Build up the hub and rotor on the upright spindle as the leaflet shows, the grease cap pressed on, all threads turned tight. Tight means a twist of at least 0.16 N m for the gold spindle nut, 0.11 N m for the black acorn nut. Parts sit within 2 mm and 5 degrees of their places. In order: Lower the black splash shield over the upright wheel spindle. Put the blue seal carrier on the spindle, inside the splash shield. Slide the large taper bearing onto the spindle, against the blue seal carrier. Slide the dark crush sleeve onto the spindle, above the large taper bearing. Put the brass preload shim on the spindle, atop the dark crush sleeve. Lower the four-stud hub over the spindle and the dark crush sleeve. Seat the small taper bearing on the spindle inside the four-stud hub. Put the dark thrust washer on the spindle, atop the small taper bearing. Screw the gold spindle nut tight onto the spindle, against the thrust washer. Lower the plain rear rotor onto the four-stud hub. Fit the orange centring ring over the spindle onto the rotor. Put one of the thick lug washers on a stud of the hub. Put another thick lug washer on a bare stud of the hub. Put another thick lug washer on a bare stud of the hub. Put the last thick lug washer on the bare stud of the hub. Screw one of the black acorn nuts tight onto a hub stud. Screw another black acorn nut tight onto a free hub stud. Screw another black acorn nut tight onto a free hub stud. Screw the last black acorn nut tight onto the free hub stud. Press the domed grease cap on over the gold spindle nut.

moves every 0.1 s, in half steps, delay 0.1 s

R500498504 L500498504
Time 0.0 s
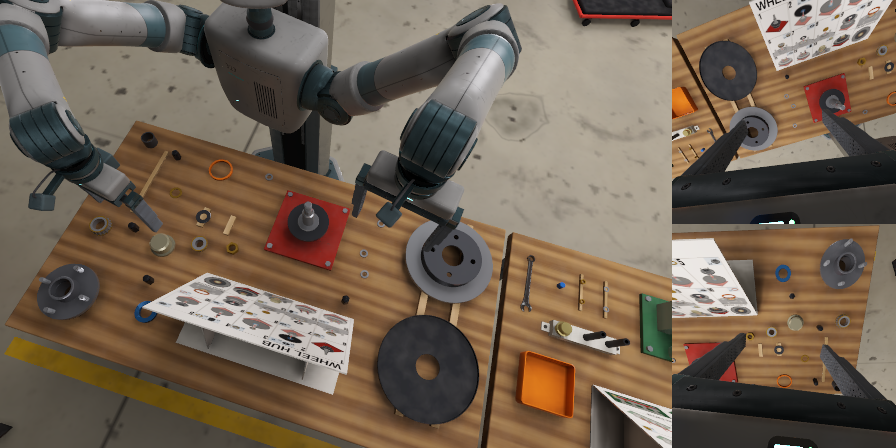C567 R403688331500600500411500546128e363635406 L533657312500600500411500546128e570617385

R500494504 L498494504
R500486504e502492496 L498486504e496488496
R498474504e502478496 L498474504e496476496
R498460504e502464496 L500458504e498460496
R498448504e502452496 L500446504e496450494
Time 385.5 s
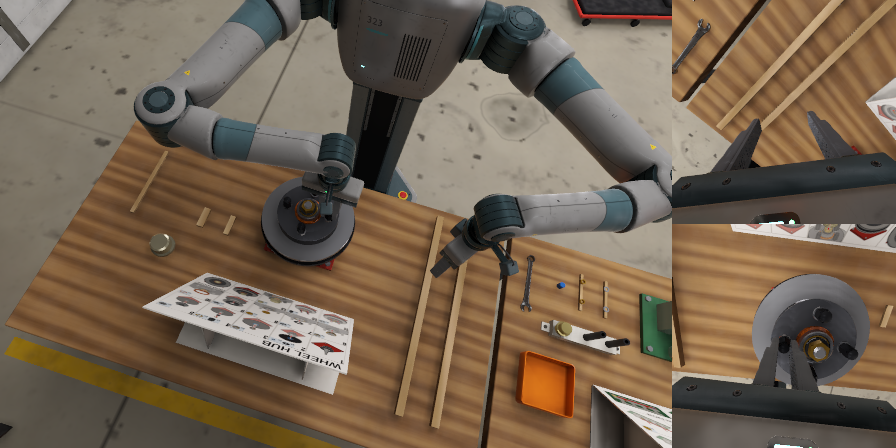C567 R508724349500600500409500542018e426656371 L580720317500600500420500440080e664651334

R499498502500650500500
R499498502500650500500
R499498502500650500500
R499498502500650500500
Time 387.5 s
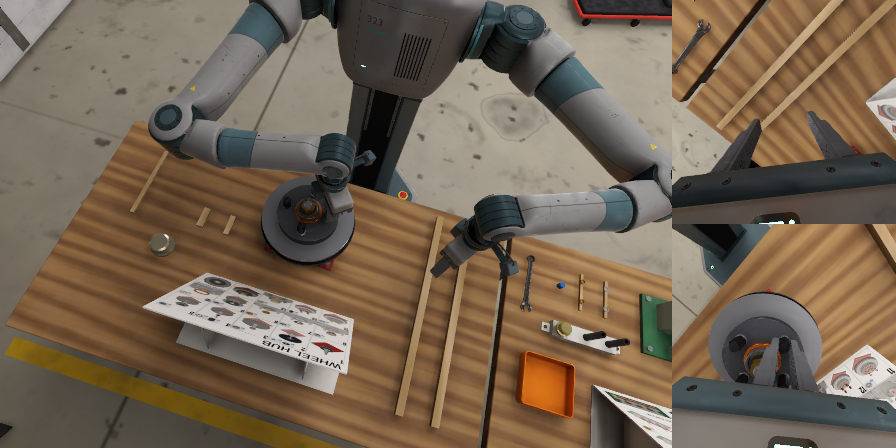C567 R508724349500600500527500404018e428670373 L580720317500600500420500440080e664651334

hold
hold
hold
hold
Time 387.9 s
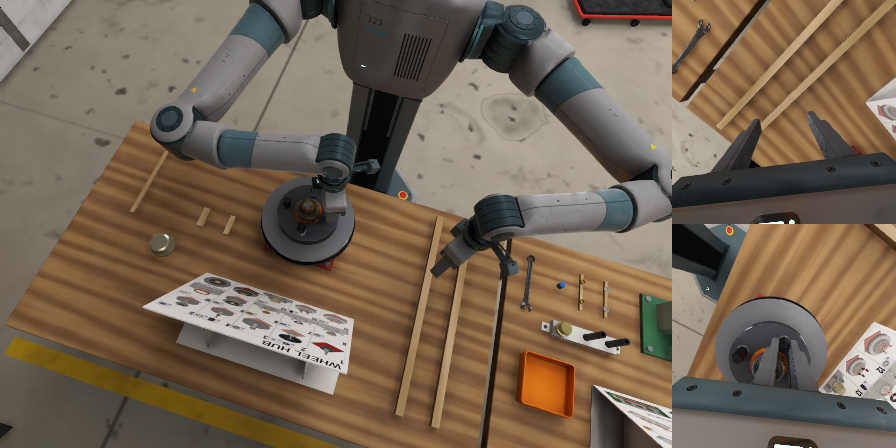C567 R508724349500600500509500400018e428671373 L580720317500600500420500440080e664651334

R499498502500500500510
hold
hold
hold
R499498502500492500500
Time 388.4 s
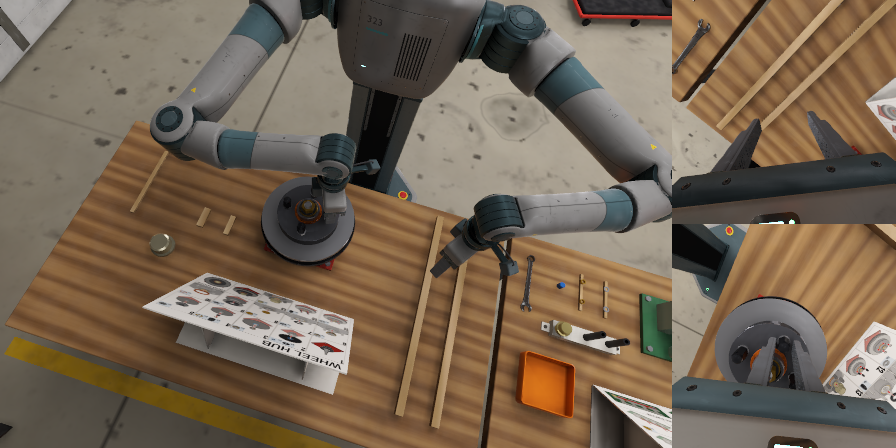C567 R508724349500600500509500400028e428671373 L580720317500600500420500440080e664651334

R499498502500454500500
R499498502500408500500e494484500
R499498502500372500500
R499498502500354500500
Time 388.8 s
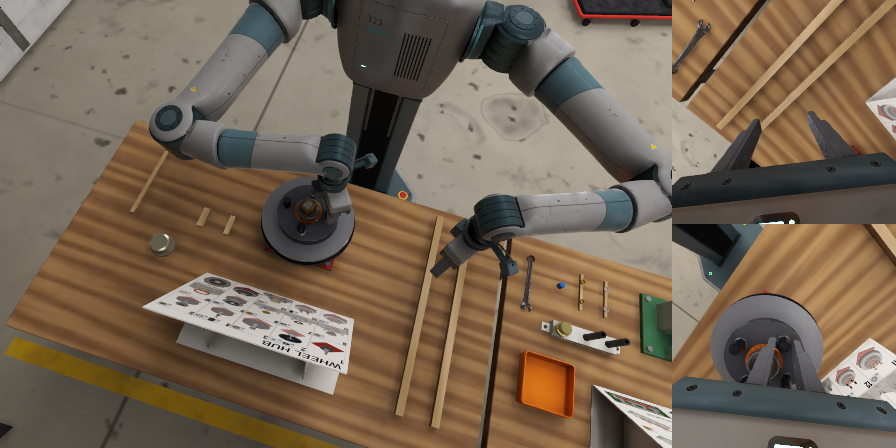C567 R508724349500600500544500410028e428669373 L580720317500600500420500440080e664651334

R499498502500348500500
R499498502499346498500
R499498502499346498500
R499498504499344498500e494478500
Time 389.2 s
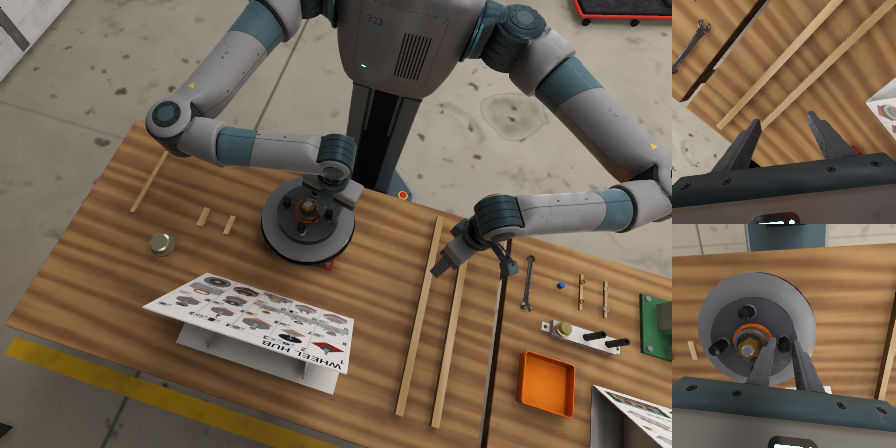C567 R508724349500600500592500462028e428667372 L580720317500600500420500440080e664650334

R499498502500344500500
R499498502500344500500
R499498502500344500500
R499498502500344500500
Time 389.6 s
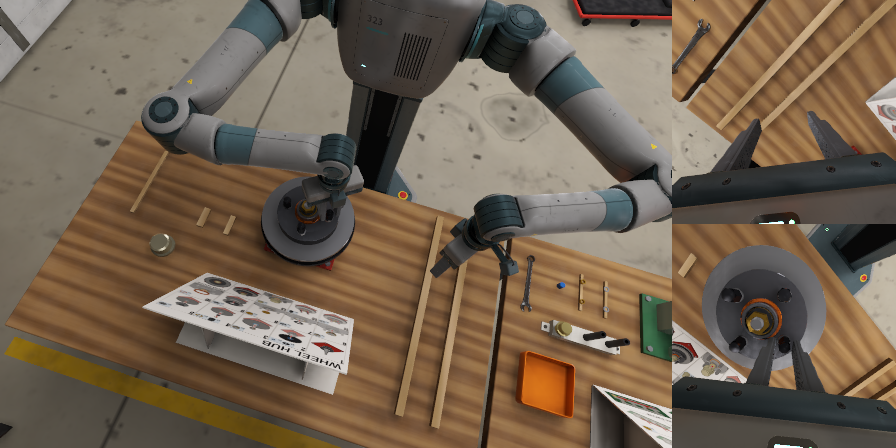C567 R508724349500600500590500543028e427664372 L580720317500600500420500440080e664650334

R499498502499344498500
R499498502500344500500
R499498504500344500500
R499498504500346500500e496482499
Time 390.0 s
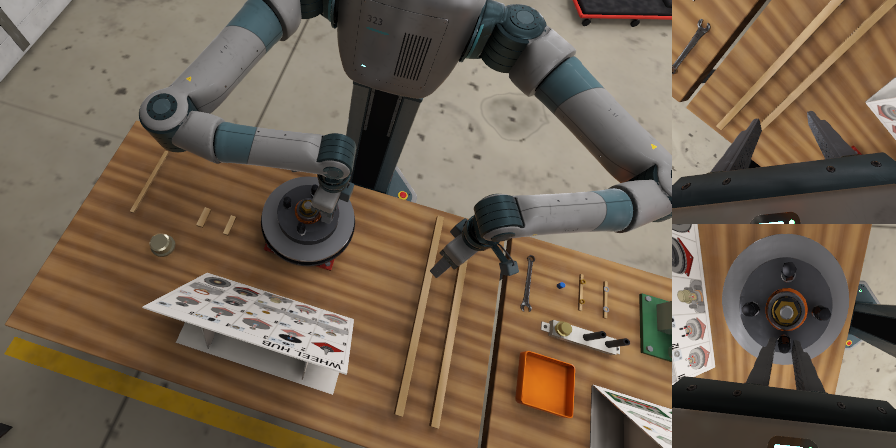C567 R508724349500600500518500598028e427661372 L580720317500600500420500440080e664650334

R499498502500346500500
R499496502500344500500
R499496502500344500500
R499498502500352500500
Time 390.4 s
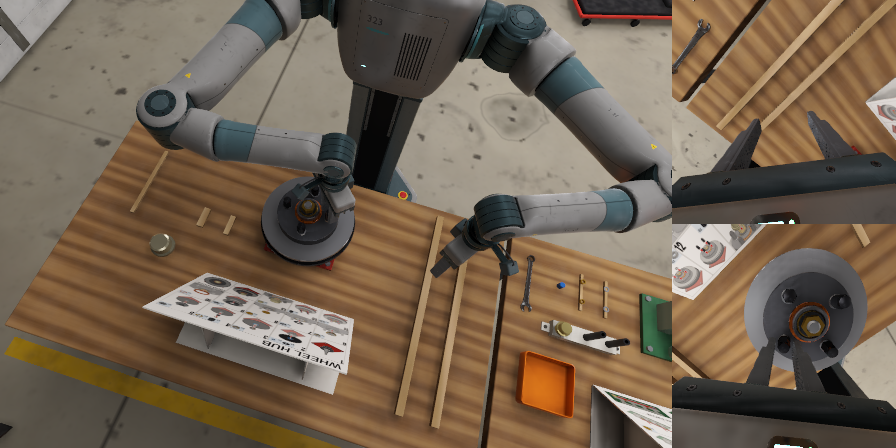C567 R508724349500600500439500579028e427658372 L580720317500600500420500440080e664651334

R499498502500392500500
R499498502500436500500
R499498502
R499498502500490500472
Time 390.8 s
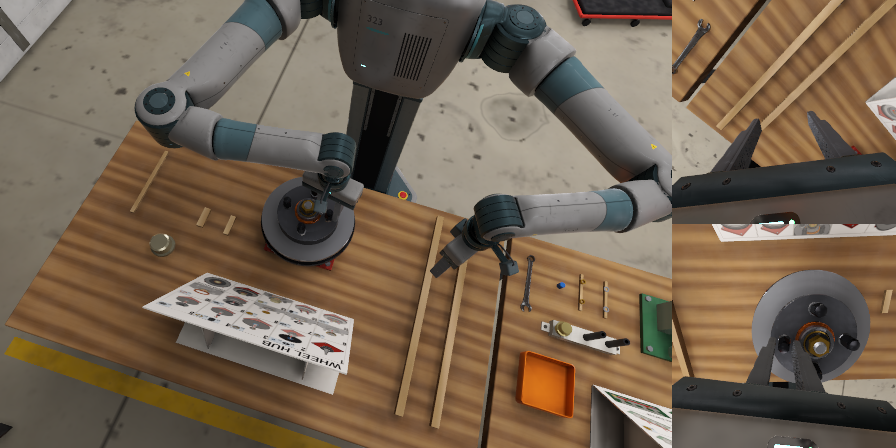C567 R508724349500600500410500543028e426657372 L580720317500600500420500440080e664651334

hold
hold
hold
R499498502500508500500
R499498502500546500500
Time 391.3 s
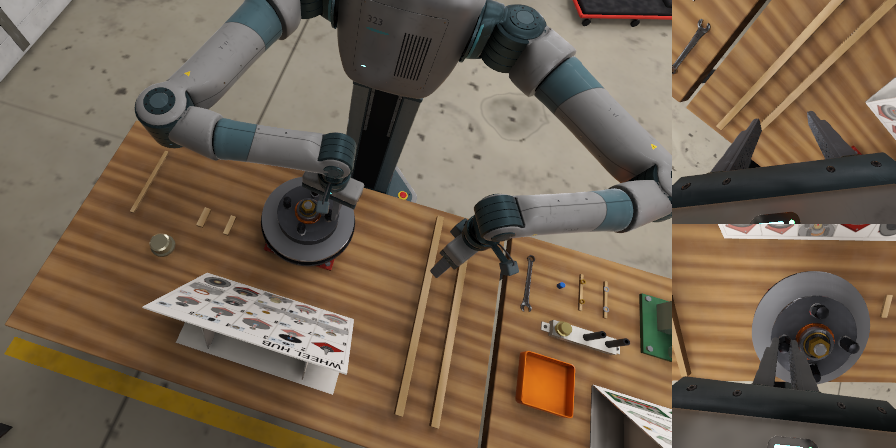C567 R508724349500600500409500542018e426657372 L580720317500600500420500440080e664651334

R499498502500592500500e500502500
R499498502500628500500
R499500502500646500500
R499500502500652500500
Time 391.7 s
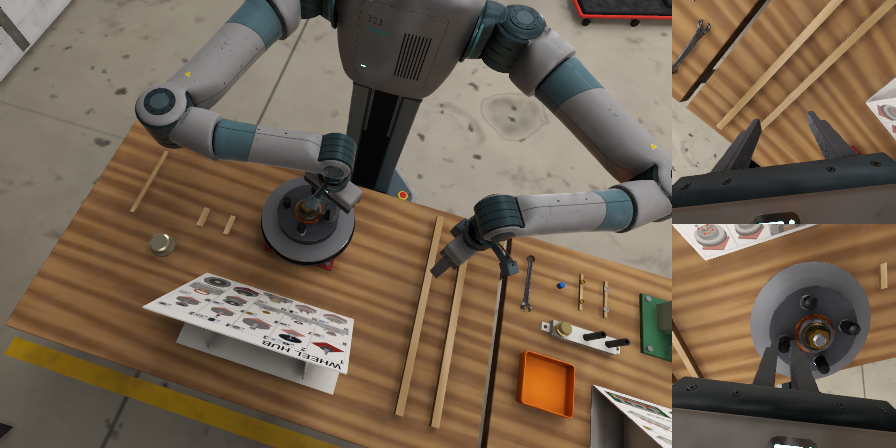C567 R508724349500600500438500579018e427658372 L580720317500600500420500440080e664651334

R499500502500654500500
R499500502500654500500
R499500502500656500500
R499500502500656500500
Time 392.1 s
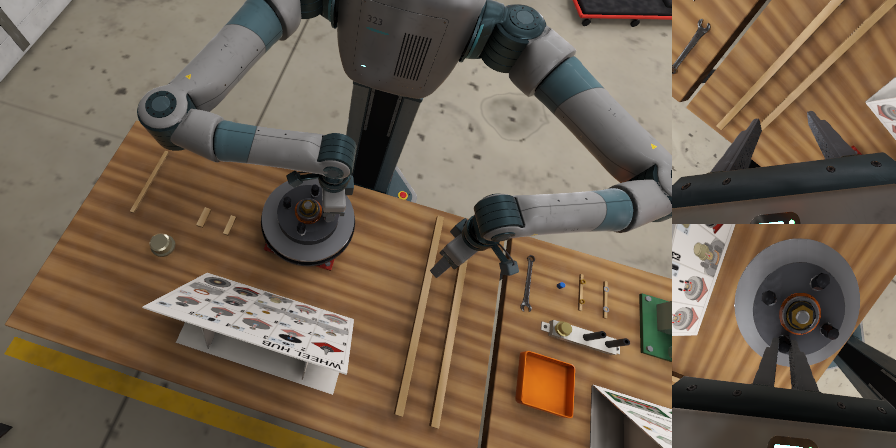C567 R508724349500600500516500599018e427661372 L580720317500600500420500440080e664651334

R499500502500656500500
R499500502500656500500e502512501
R499500502500656500500
R499498502500656500500
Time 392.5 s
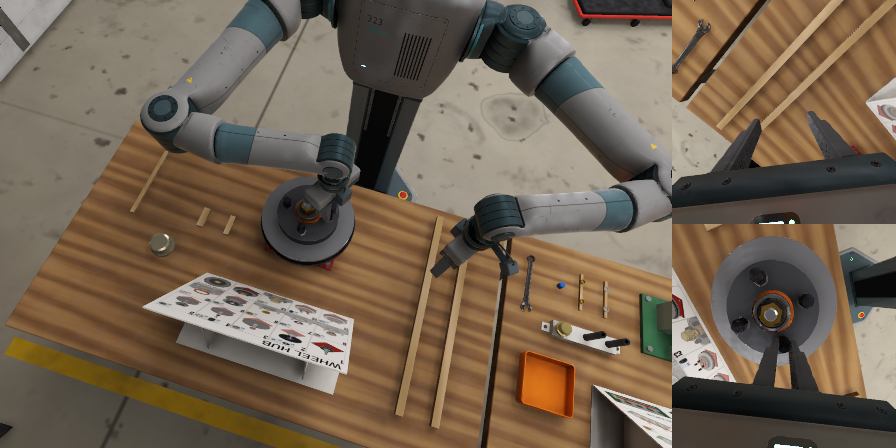C567 R508724349500600501578500563018e427663372 L580720317500600500420500440080e664651334

R499498502500656500500
R499498502500656500500
R499500502500656500500
R499498502500652500500
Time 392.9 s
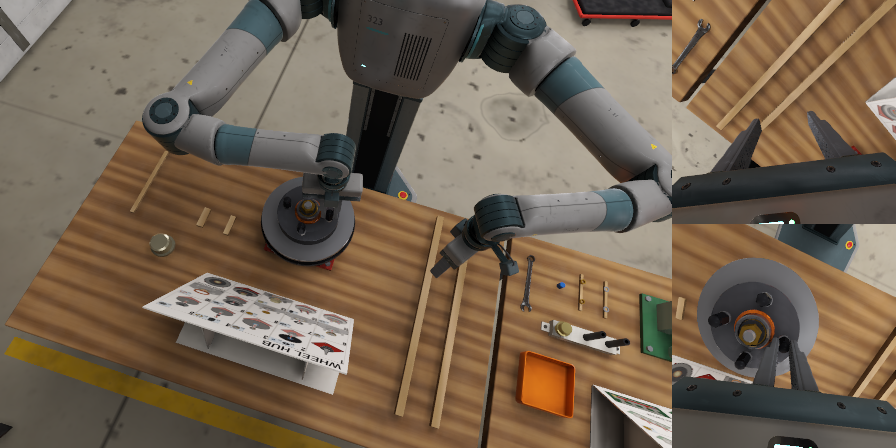C567 R508724349500600500597500474018e427666373 L580720317500600500420500440080e664651334

R499498502500640500500
R499498502500602500500
R499498502500560500500
hold
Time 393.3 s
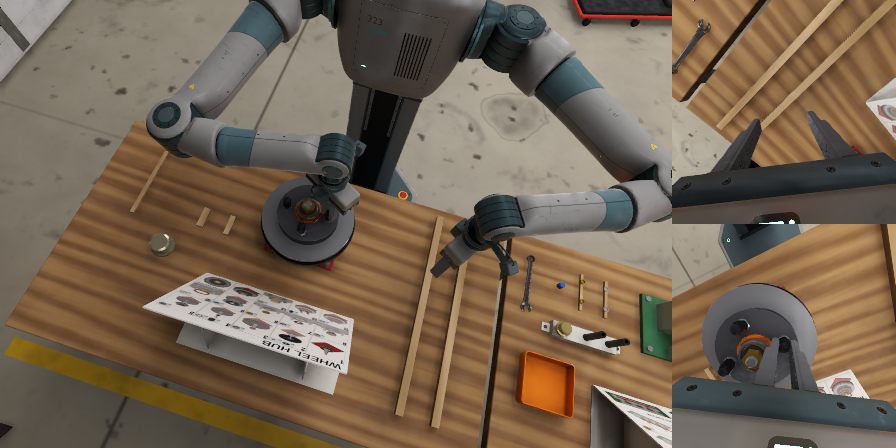C567 R508724349500600500562500421018e427669373 L580720317500600500420500440080e664651334

hold
hold
hold
R499498502500504500510
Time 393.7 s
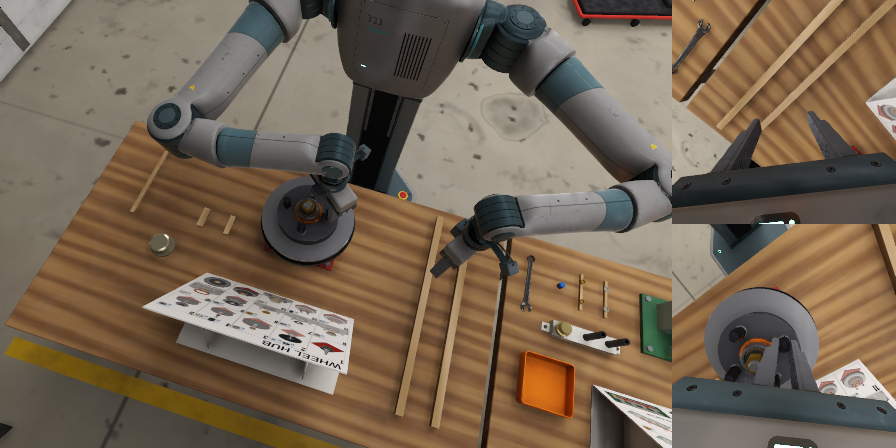C567 R508724349500600500553500415018e428669373 L580720317500600500420500440080e664651334

hold
hold
hold
R499496502
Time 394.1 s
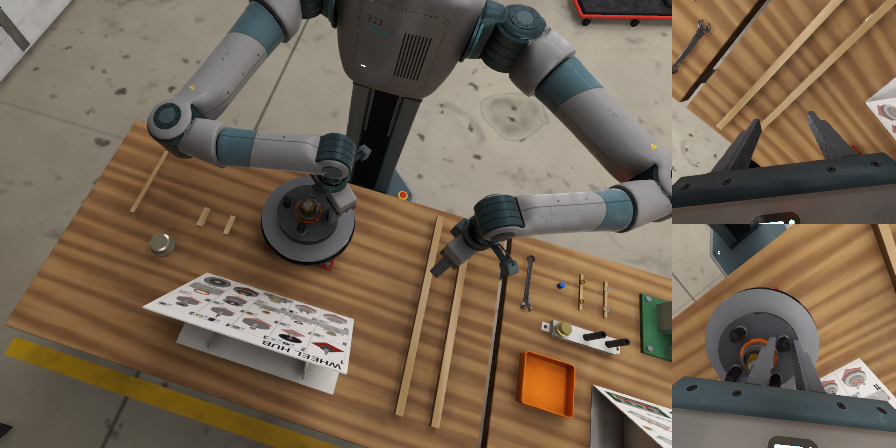C567 R508724349500600500552500415028e428669373 L580720317500600500420500440080e664651334

R499486502
R499472502e500474494
R499456502e499448490
R495442504e493426492
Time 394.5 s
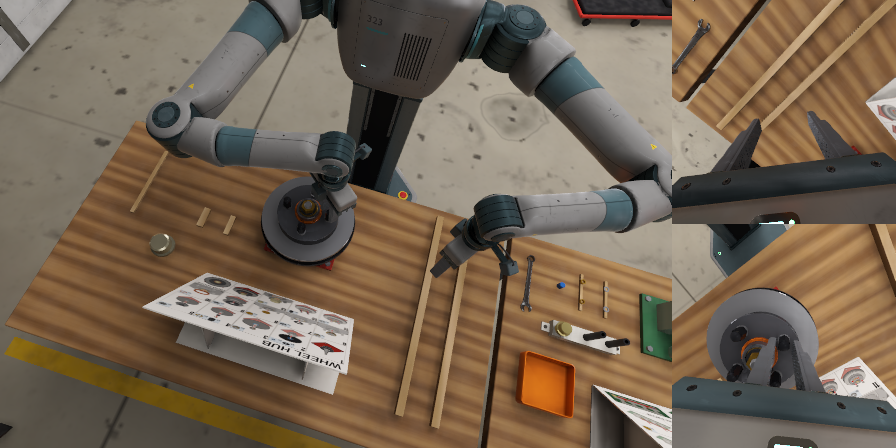C567 R508721349500600500552500414028e427666372 L580720317500600500420500440080e664651334

R475426501e476422505
R448418499
R411438495500496500500
R383468493500494500540
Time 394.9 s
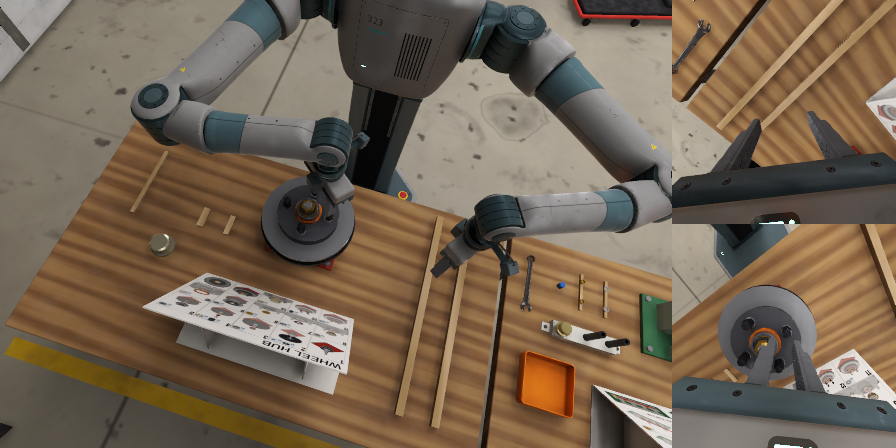C567 R502710349500600500552500415028e422655375 L581720317500600500420500440080e664651334

R366500492500492500500
R360522491500492500500
R360538491500492500500
R362544491501492502500
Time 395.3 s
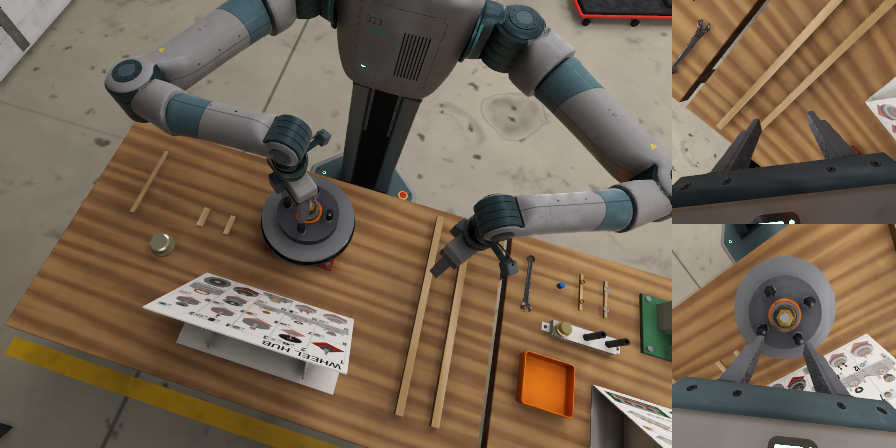C567 R481711347501600500556500417068e408656389 L580720317500600500420500440080e664651334

R362548491501492502500
R364550490499492502500
R363552488498492501500e448516586
R364552490498492501500e453510583
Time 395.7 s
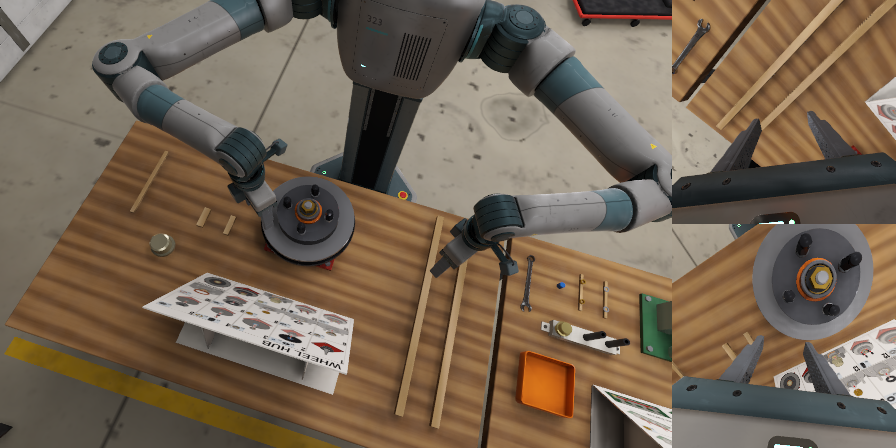C567 R463718345500600500559500419068e400659400 L580720317500600500420500440080e664651334

R364552490498492501500
R364552490500490500500
R364552490501490502500
R363550488499492502500
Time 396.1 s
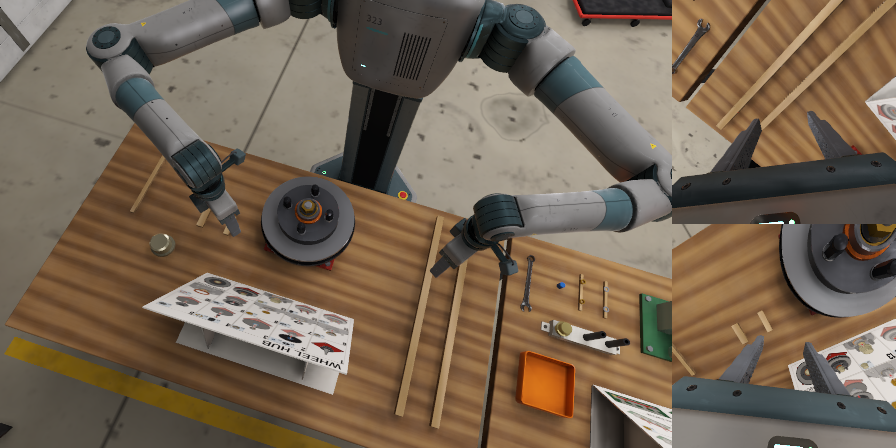C567 R439728343501600501563500423068e392661415 L580720317500600500420500440080e664651334

R364552490499492502500
R364550490498492501500
R364550490498492501500
R366550490498492501500
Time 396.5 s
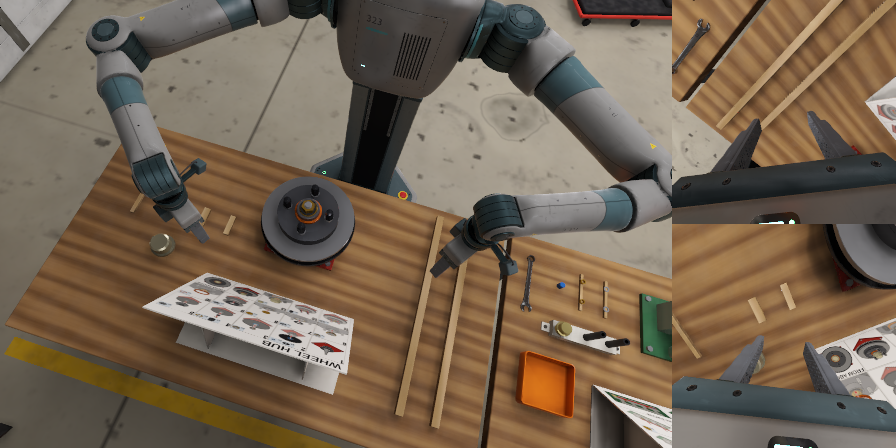C567 R417736341501600501567500426068e390663422 L580720317500600500420500440080e664651334

R374546491499492502500
R387542492499492502500
R406534492499490502500
R426526495499492502500e503504495
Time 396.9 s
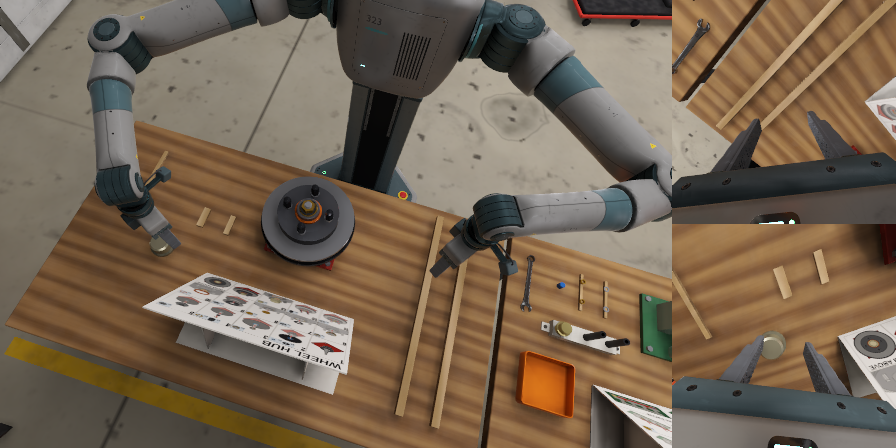C567 R399743340501600500570500429068e389665424 L580720317500600500420500440080e664651334

R453516497499494502500e503498489
Re502498493
hold
R498498501
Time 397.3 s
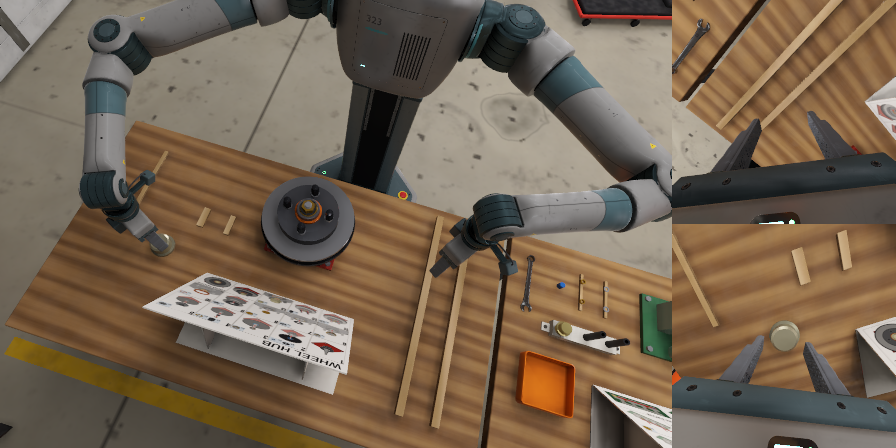C567 R393746339500600500572500431068e389665424 L580720317500600500420500440080e664651334

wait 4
R504496501
hold
hold
R504498501
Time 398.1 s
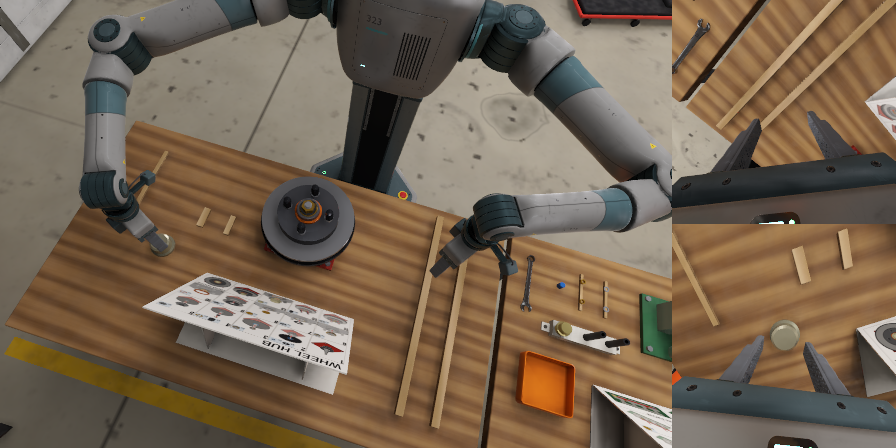C567 R393745339500600500572500431068e389664424 L580720317500600500420500440080e664651334

hold
R502498501
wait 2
R502524501
R503548503
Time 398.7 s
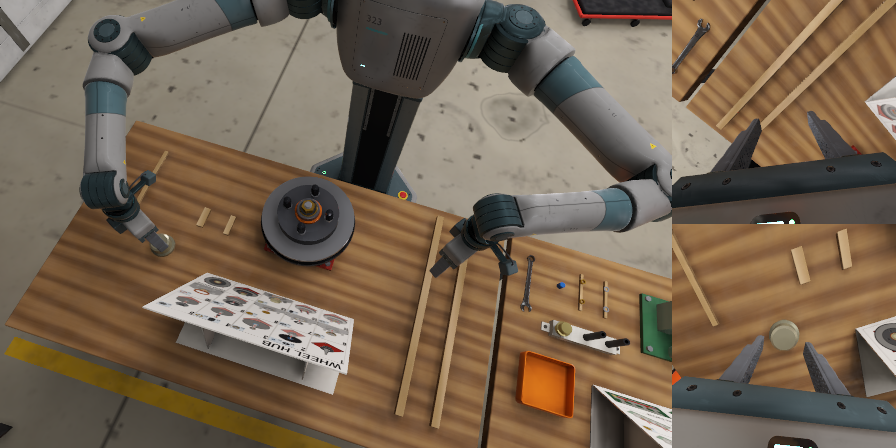C567 R393746339500600500572500431068e390665423 L580720317500600500420500440080e664651334

R503562503
R503560503
R502548501
R501536504
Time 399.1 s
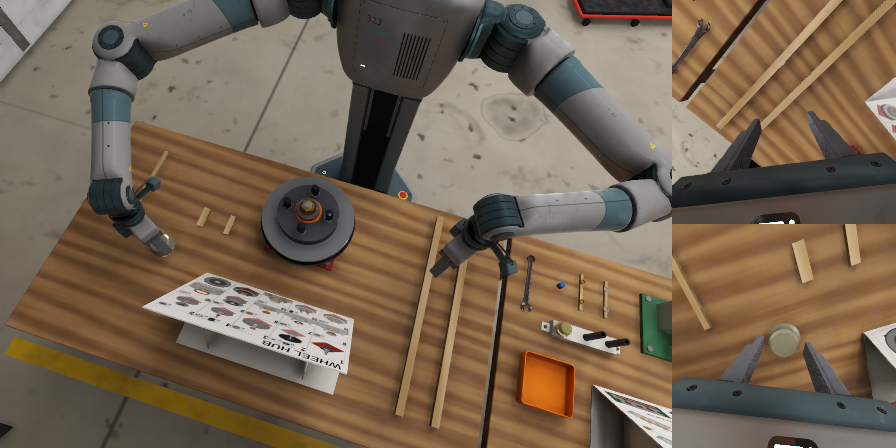C567 R393753339500600500572500431068e390668423 L580720317500600500420500440080e664651334

R501522502
R501510502
hold
hold
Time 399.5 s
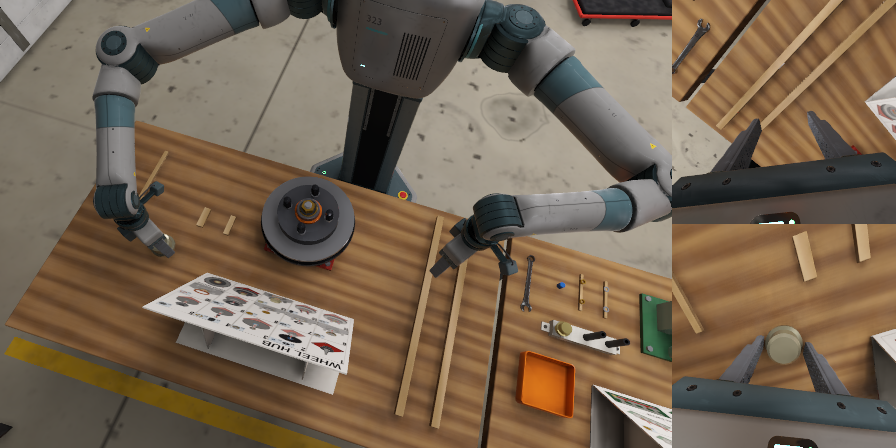C567 R393758339500600500572500431068e391670422 L580720317500600500420500440080e664651334

hold
R502498501500500500460
R502498501500500500460
R502498501500500500460
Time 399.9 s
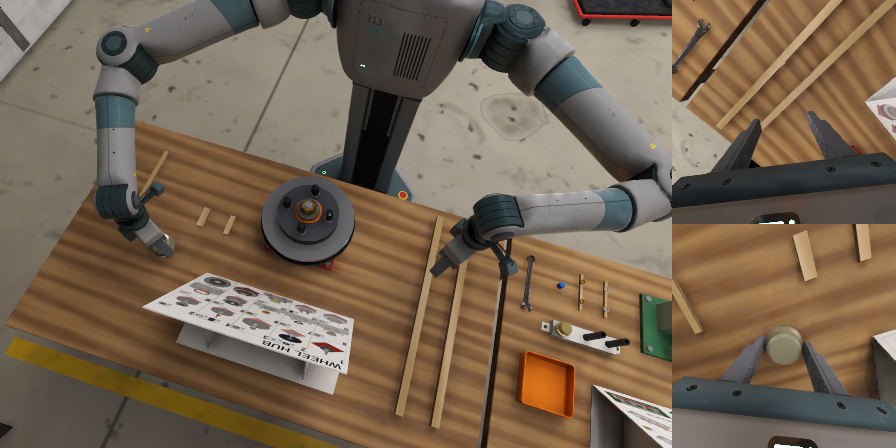C567 R393759339500600500572500431052e391670422 L580720317500600500420500440080e664651334

R501498502500500500490
R502494501500500500490
R505470503500500500490
R511440503
R527408507
R547388509
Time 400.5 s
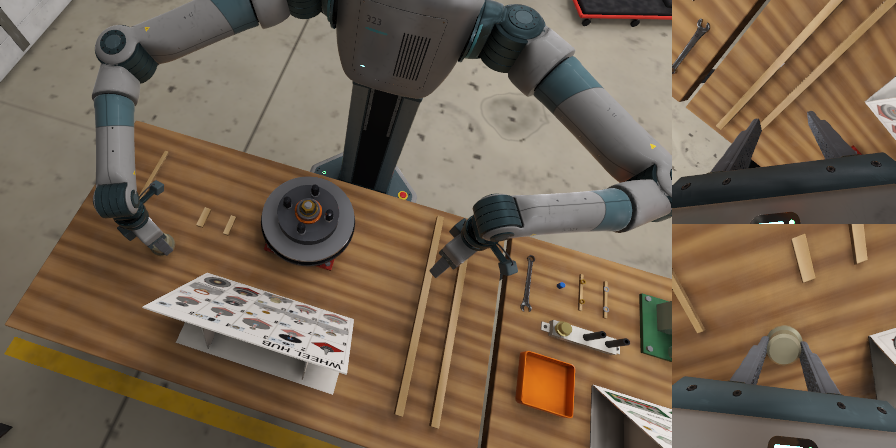C567 R394754339500600500572500431052e390668423 L580720317500600500420500440080e664651334

R570384513
R592388515
R610404518
R621416521e503470480
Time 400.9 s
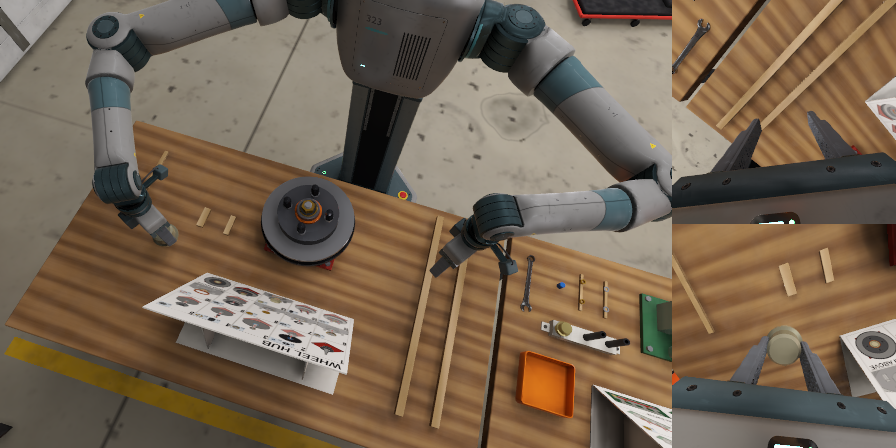C567 R405737340500600499572500431052e389662424 L580720317500600500420500440080e664651334

R632430522
R636438522
R640446523
R640450523
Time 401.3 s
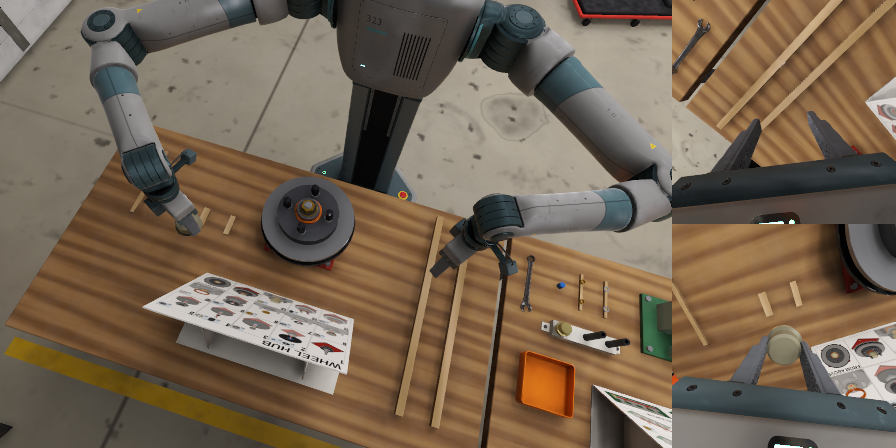C567 R424726343499600500572500430052e390658420 L580720317500600500420500440080e664651334

R640452523
R642452523
R641452525
R643452525e542484417
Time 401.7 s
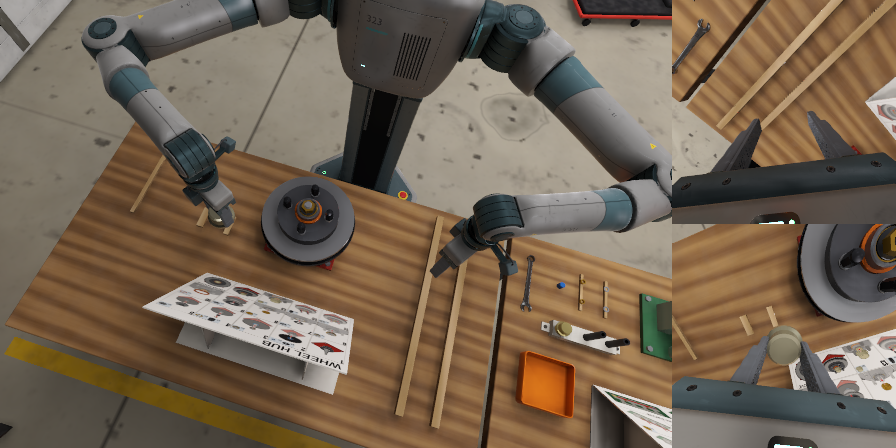C567 R446719346500600500572500431052e394657411 L580720317500600500420500440080e664651334

R640454523e547482413
R642456523501502498500e558482406
R640460523e565486404
R641468525e570488404
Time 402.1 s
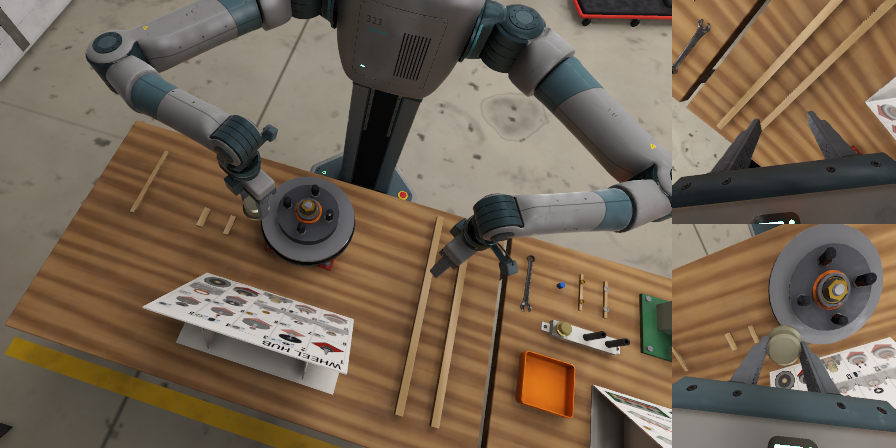C567 R466713349500600500572500430052e399655401 L580720317500600500420500440080e664651334

R632482524
R619496521500500500500
R591516519
R562530513
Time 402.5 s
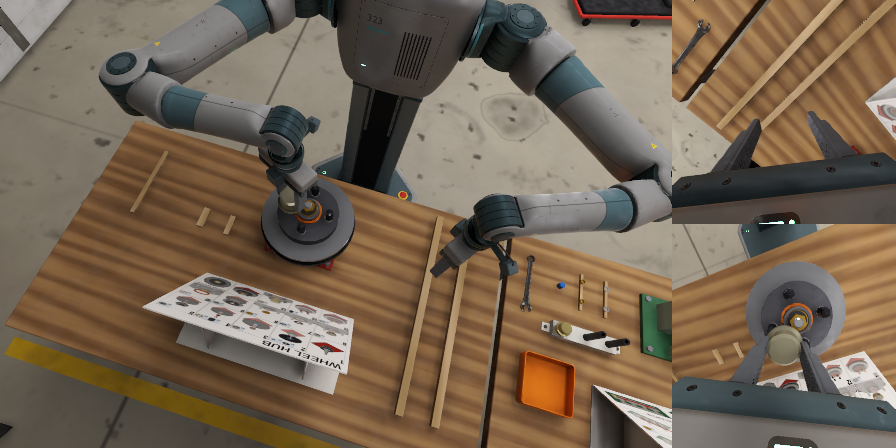C567 R489709352500600500571500430052e412654384 L580720317500600500420500440080e664650334

R534528509
hold
hold
R501500504
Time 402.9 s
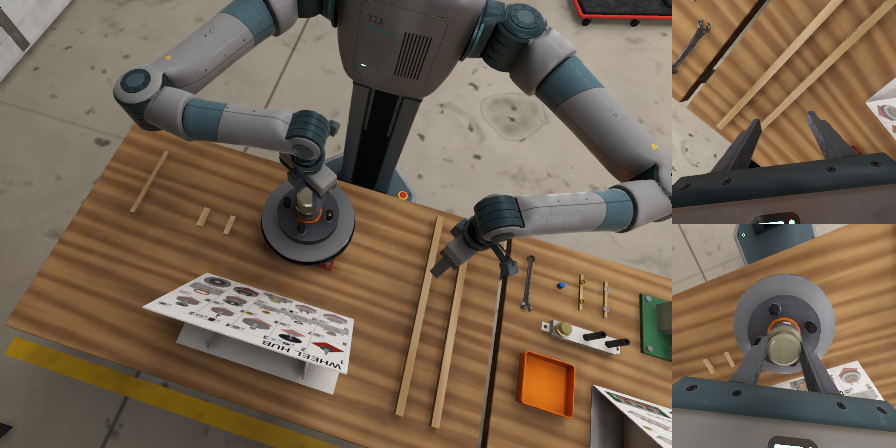C567 R495713353500600500571500430052e415657381 L580720317500600500420500440080e664650334

hold
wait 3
R497498503
hold
hold
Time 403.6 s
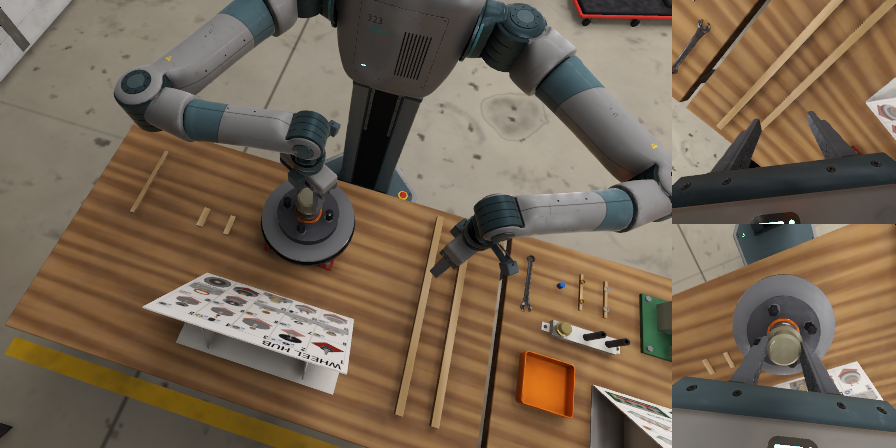C567 R495714353500600500571500430052e415657381 L580720317500600500420500440080e664650334

hold
hold
R499510504
R501522504
R501532504
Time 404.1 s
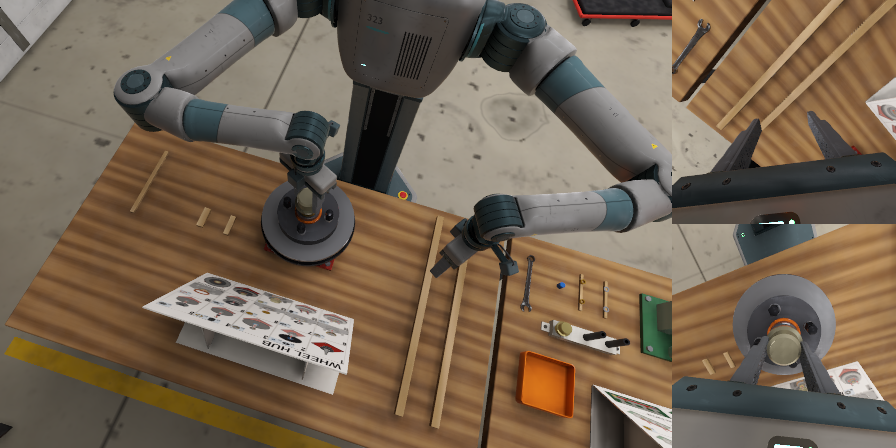C567 R494714353500600500571500430052e415657381 L580720317500600500420500440080e664650334

R501536502
R499532502
R499528502
R499522502
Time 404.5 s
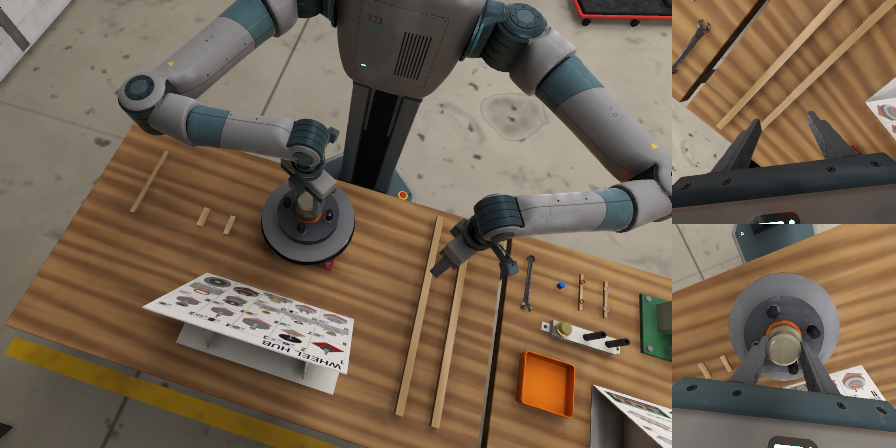C567 R495721353500600500571500430052e415661382 L580720317500600500420500440080e664650334

R499516502
R499510502
hold
hold
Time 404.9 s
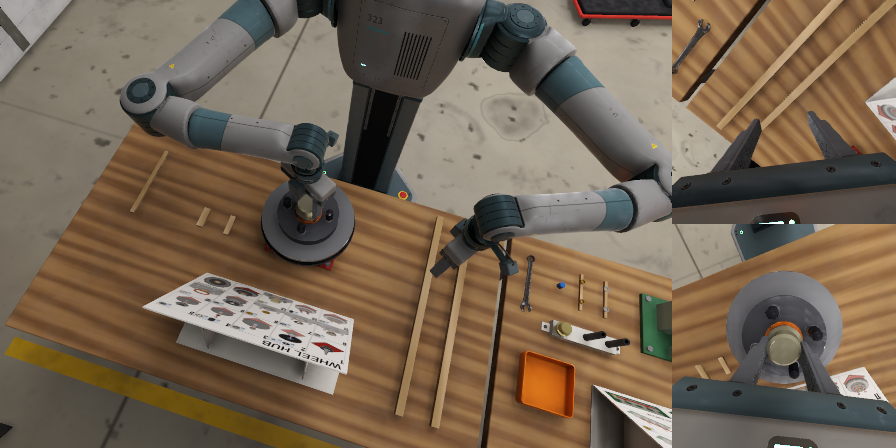C567 R494723353500600500571500430052e415663382 L580720317500600500420500440080e664650334

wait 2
R501506502
R501514502
R501520502
R499524504
R499528502
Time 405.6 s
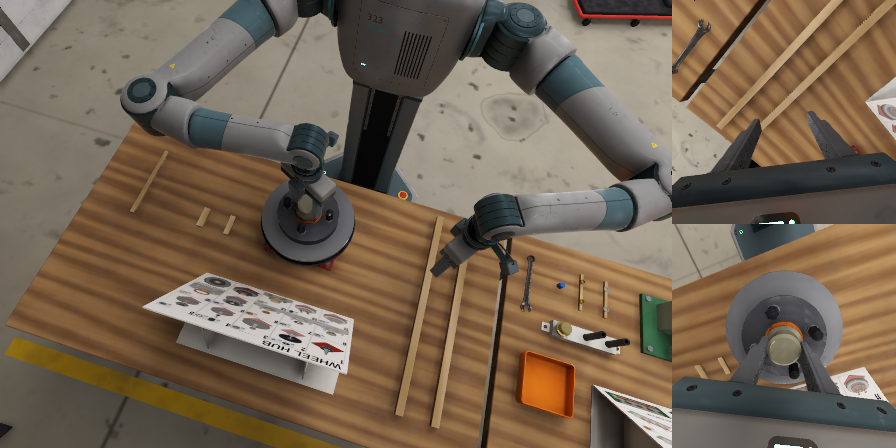C567 R494723353500600500571500430052e415663382 L580720317500600500420500440080e664650334

R499532502
R499538502
R499538502
hold
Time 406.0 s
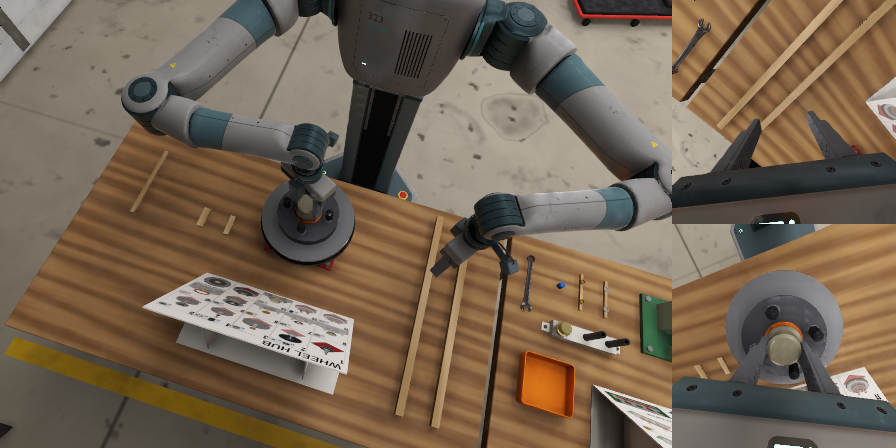C567 R494723353500600500571500430052e415664382 L581720317500600500420500440080e663650333

R499538502
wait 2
R499528502
R499516502
R499508502
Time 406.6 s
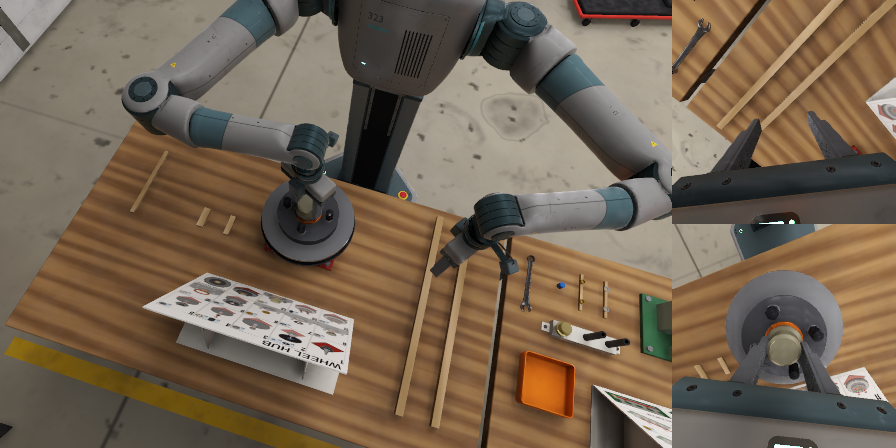C567 R494723353500600500571500430052e415664382 L580720317500600500420500440080e663650333

R499500502
R501496502
R501494502
hold
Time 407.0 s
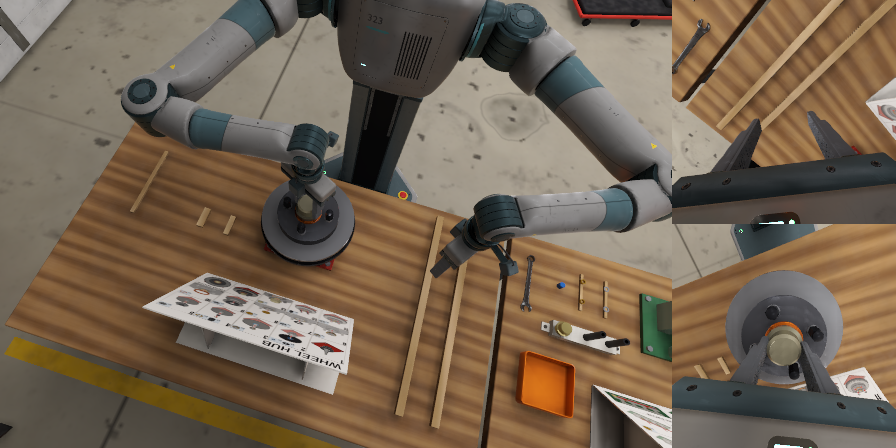C567 R494723353500600500571500430052e415664382 L580720317500600500420500440080e664650334

hold
hold
R501494502499500498510
hold
hold
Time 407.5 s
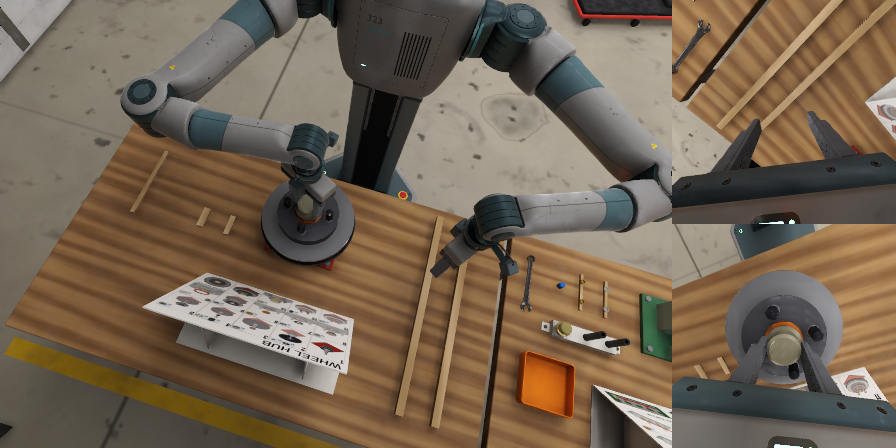C567 R495723353500600499571500430062e415663382 L580719317500600500420500440080e664650334

R499500504
R499492504
R499478504
R499460502e500470494
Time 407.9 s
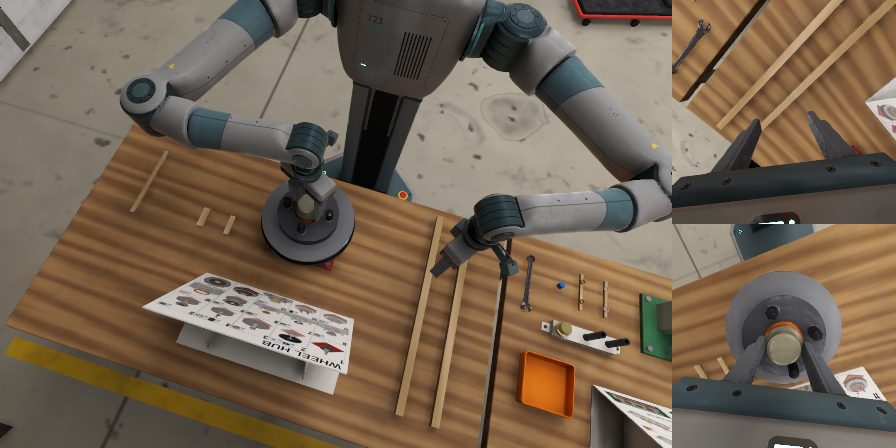C567 R495722353501600500571499430062e415663383 L580720317500600500420500440080e664650334

R499444502
R491424505500500500540
R474402510500500500540
R447392518500500500540
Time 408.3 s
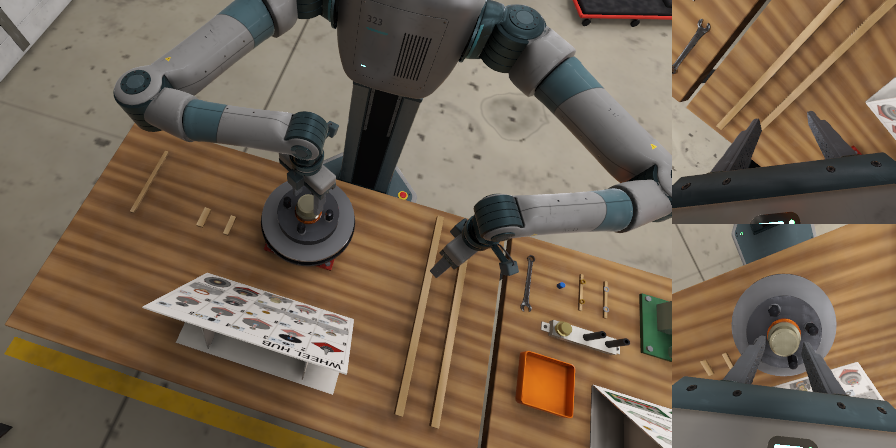C567 R493711354500600500571499430062e414655382 L580720317500600500420500440080e664651334

R422392525500500500540e444428556
R399402534502500501540e427412584
R388410537502500499526e425420599
R384422538
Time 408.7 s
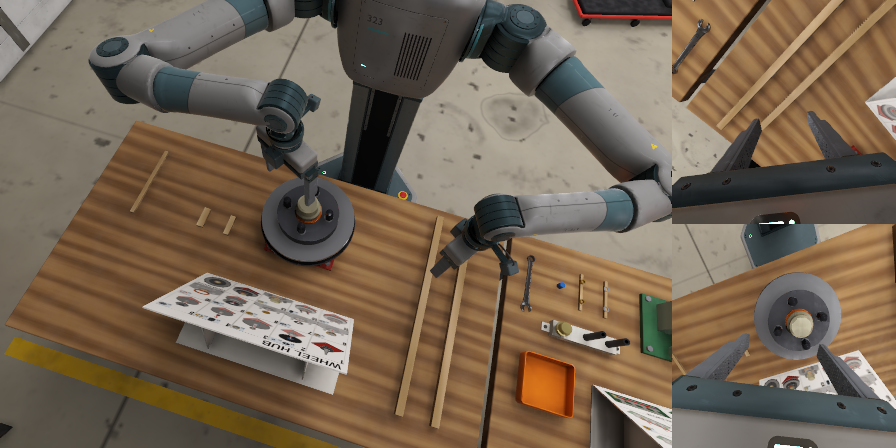C567 R482697357500600500571500430128e407646389 L580720317500600500420500440080e664650334

R386430538
R407448532
R442468521
R472484510
